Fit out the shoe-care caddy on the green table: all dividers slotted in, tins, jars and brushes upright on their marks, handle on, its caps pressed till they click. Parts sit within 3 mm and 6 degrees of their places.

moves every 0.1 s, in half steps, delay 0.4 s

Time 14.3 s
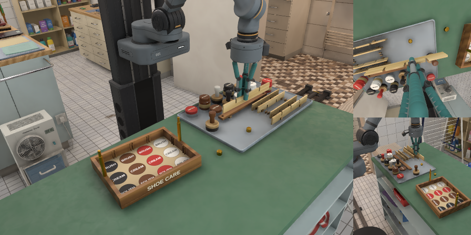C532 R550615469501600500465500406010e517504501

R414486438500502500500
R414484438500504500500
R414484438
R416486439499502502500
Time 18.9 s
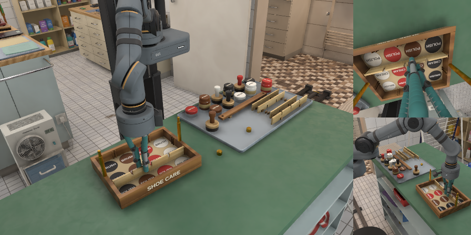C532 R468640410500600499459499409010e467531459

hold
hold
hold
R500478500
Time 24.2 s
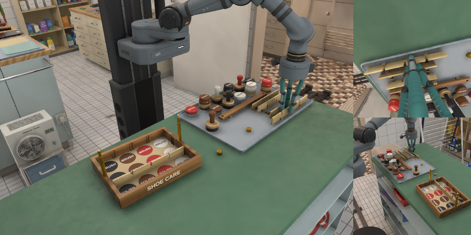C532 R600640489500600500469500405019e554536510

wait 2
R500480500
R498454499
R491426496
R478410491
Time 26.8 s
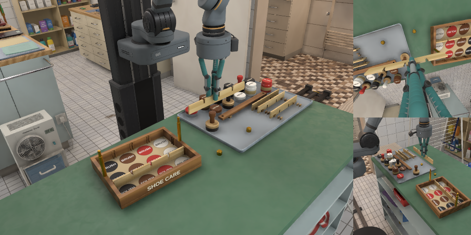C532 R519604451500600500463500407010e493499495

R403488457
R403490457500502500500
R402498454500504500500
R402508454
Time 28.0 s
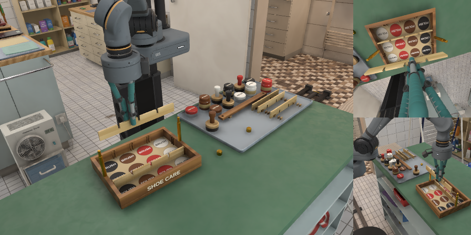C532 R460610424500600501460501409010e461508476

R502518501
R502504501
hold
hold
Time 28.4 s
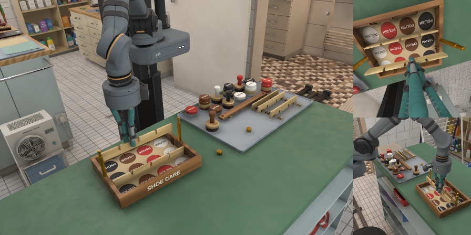C532 R459627423500600501460501409010e460516469

hold
hold
hold
R500502500502500496500
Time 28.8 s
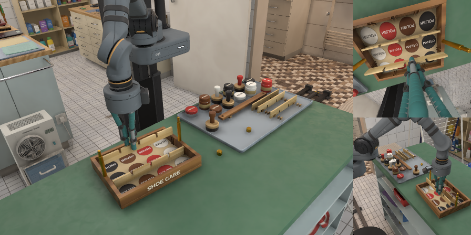C532 R459629424500600500459500409010e460516468

R500506500504500493500
R498514499
R498518499500500496500
R498514499
R496508498499500502500
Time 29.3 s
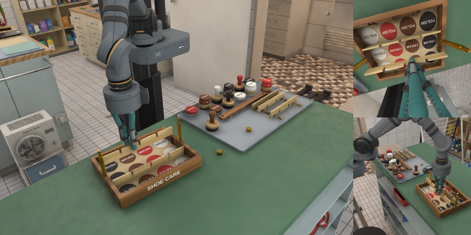C532 R459629424502600501460502409010e460517468

R498510499497500505500
R500514500496500505500
R500510500
R500502500499500502500
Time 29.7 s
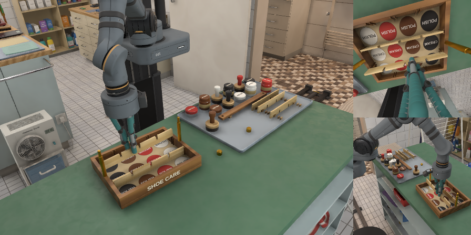C532 R459633424504600502460503409010e458519466

hold
hold
R500514500
R502526501499500502500
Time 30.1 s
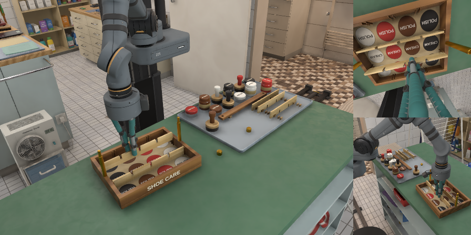C532 R459635423502600500460500408010e459519466

R502526501
R500520500
R499510502
R499502502500500500510
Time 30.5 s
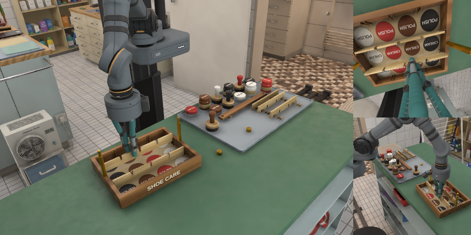C532 R459637424501600499460500409010e460520465

hold
hold
hold
hold
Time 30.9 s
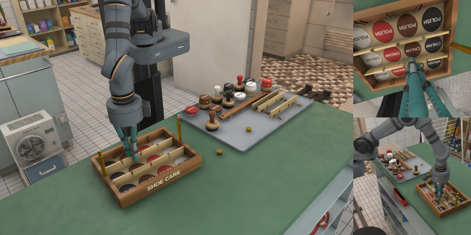C532 R459640424500600499460499408011e460522464

hold
R500478500
R501452498
R500420500
R503400504
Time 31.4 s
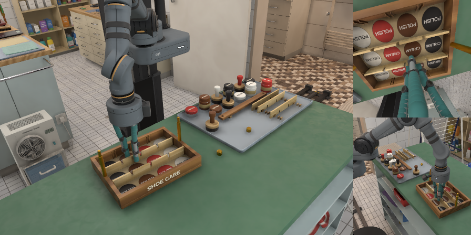C532 R459640424500600499460499408021e460522464

R520398514
R542408527
R566432543
R582456556502498501500
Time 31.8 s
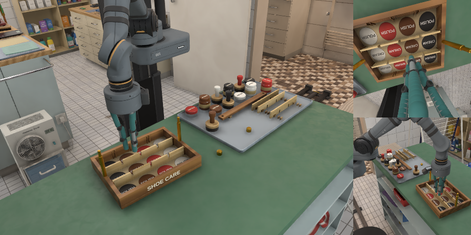C532 R459627424500600499460499409021e460516468

R591476564
R593490565503498499500
R593498565503498499500
R593502565503498499500
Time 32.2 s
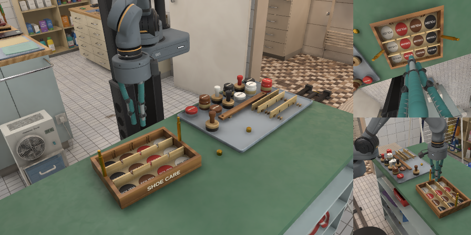C532 R469609431500600498460498408021e465505480

R593504565
R593504565502498501500
R593504565502496501500
R592504563
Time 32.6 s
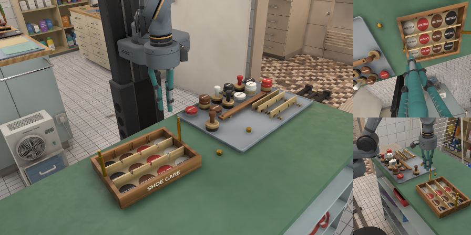C532 R492607447500600499461499408021e480498493

R592506563501498498500
R591506564501498498500
R591504564
R591504564500498500500
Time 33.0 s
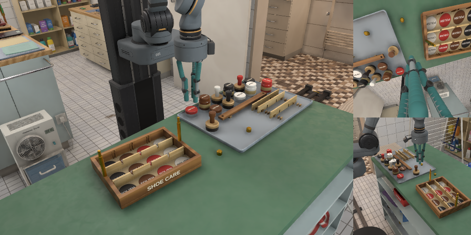C532 R512608461499600499463499407021e492496502

R591504564
R592504563501498498500
R593504565503496499500
R591506564
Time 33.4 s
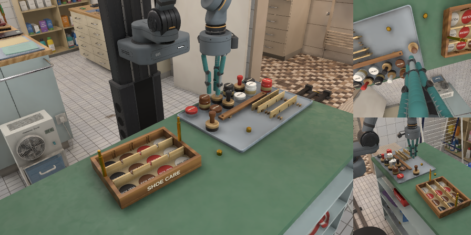C532 R532609476500600499464499407021e504496509

R591506564501498498500
R592508563
R592514563501498498500
R590524562
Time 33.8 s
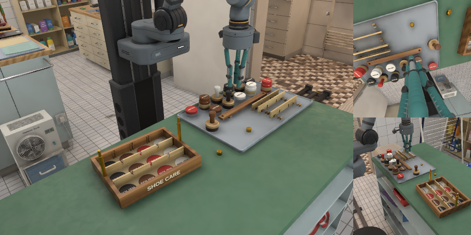C532 R550610488499600500466500406021e514497514

R585538559500498500500
R575554552
R553566537499498497500
R532570520
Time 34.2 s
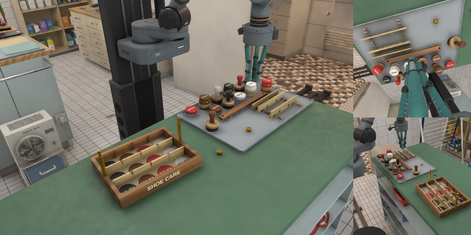C532 R573614504499600500467500406021e532503523

R513556506
R503538499
R499518497
hold
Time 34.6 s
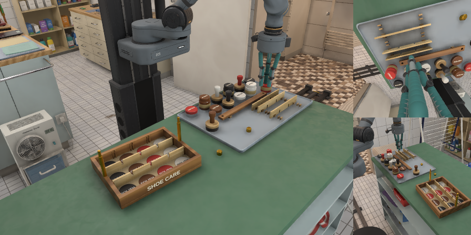C532 R585626513499600500468499405021e543510526

R498500499
hold
hold
R500512500
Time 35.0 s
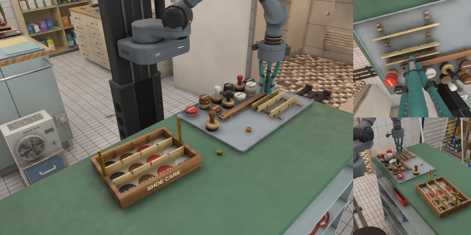C532 R586633513500600500468500405021e548515525

R500524500
R500532500
R502530501
R500524500
R500514500500500500488
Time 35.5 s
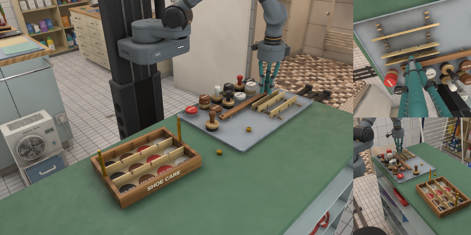C532 R585634513500600500468500405021e549516525

R501508498
hold
hold
hold
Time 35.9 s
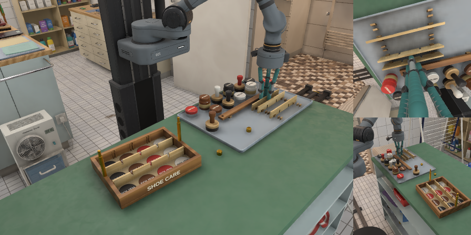C532 R586640513500600500468500405021e551519524

hold
R500500500500498500497
hold
hold
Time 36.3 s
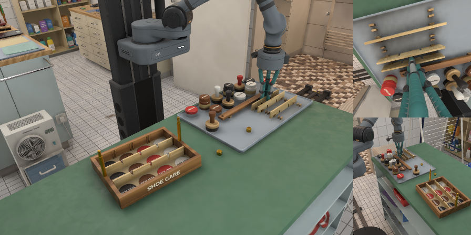C532 R586641513500600500468500405011e552520524

R500478500
R495454496500502500500
R476436481500506500500
R456428467500512500500
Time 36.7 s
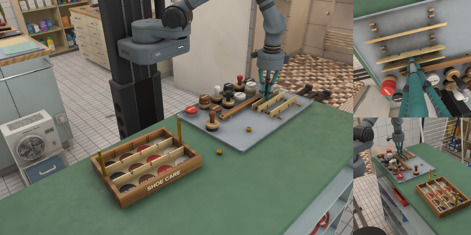C532 R586641513500600500469500405011e552520524

R438438450500522500500
R424454441502530501500
R420468436502534501500
R418476436499536502500
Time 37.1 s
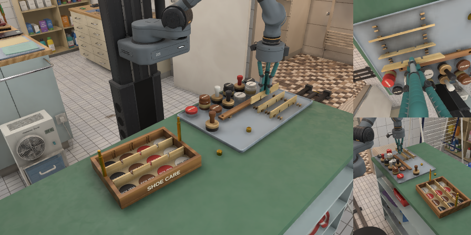C532 R581628509500600500465500406011e543511523

R416478435499536502500
R416480435501536503500
R417480433502536501500
R417480433500536500500
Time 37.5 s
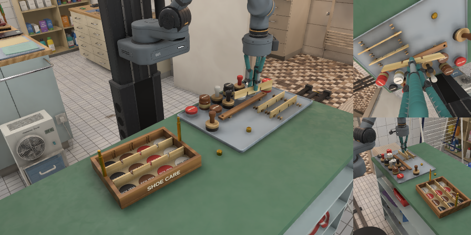C532 R564620496501600500443500418011e529503517

R416480435499536502500
R418480436499534502500
R419480434499534502500
R417480433499536502500
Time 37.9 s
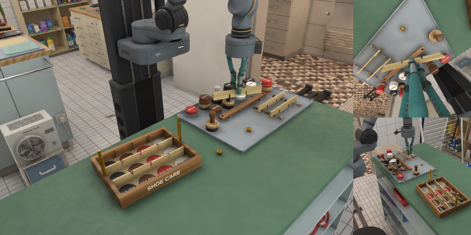C532 R548616483501600500425501434011e518500511

R416480435499536502500
R418480436500534500500
R419480434500534500500
R417482433499536502500
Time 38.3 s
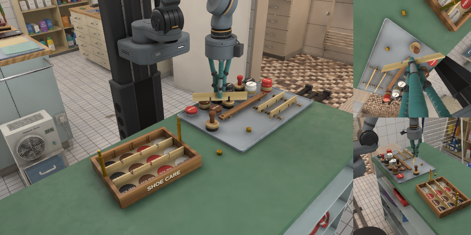C532 R530611468501600500410500457011e506498505

R419482434499536502500
R418480436500536500500
R416480435500536500500
R417484433499534502500
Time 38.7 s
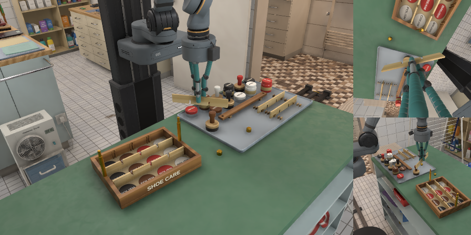C532 R511607453501600500402501482011e495498499

R417492433499534502500
R417500433500536500500
R418518436500534500500
R426540442497530501500
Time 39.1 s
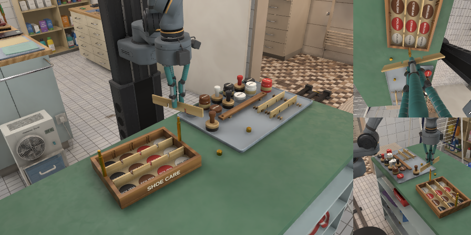C532 R491602437500600500401500513011e482501488

R450568460497518501500
R476590477
R491592491
R499580497
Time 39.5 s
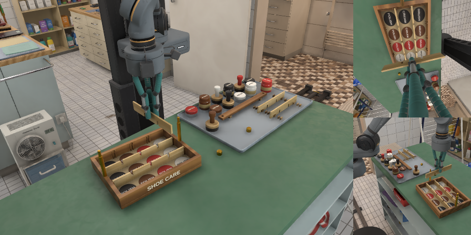C532 R475605425500600501407500536011e474506479

R504558502
R504536502
R504516502
R502504501
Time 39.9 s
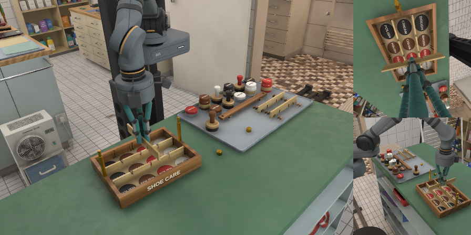C532 R469625420500600501409500540011e470518468

hold
hold
hold
hold
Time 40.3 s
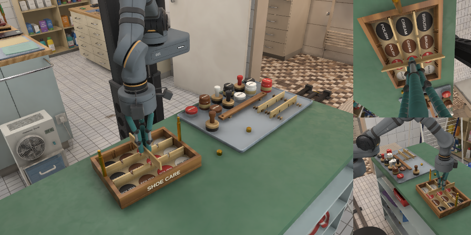C532 R470630420500600500408500540011e470520467

hold
R500504500499500502500
R500510500
R500516500499502502500
R498518499
R498516499
R500514500
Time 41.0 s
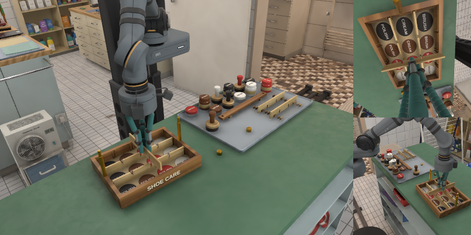C532 R470630420500600500408500540011e471520467

hold
R500504500
hold
hold
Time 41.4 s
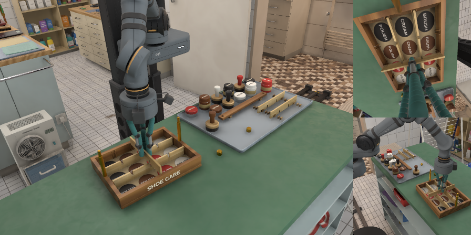C532 R469634420499600499409499541011e471522465

R500512500
R500524500
R500526500
R500522500
R500512500
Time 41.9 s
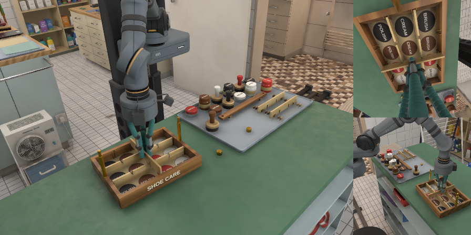C532 R469636420499600499409499541011e471523465

R500504500500498500510
hold
R500500500500500500500
hold
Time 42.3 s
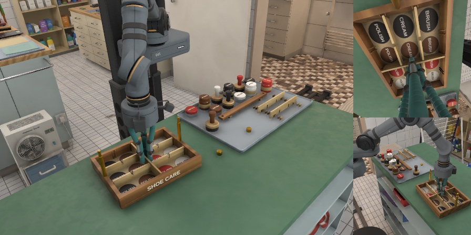C532 R469640420499600499409499541011e471526463

hold
hold
R500478500
R500452500
